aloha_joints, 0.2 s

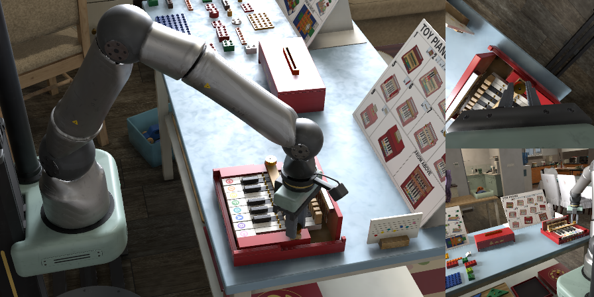R joints 45 24 18 104 -9 53 -155, 470 -248 69, 1 0 -100, -73 -68 0, 25. Torso joints 356. Base. Camera 121 -1170 1059, 17 76 -63, 98 -22 -1
[0.780, 0.424, 0.323, 1.813, -0.162, 0.923, -2.704, 0.23, 0.356, 0.000, 0.000, 0.000]

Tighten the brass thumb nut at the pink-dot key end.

[0.695, 0.414, 0.216, 1.813, -0.111, 0.919, -2.257, 0.16, 0.356, 0.000, 0.000, 0.000]
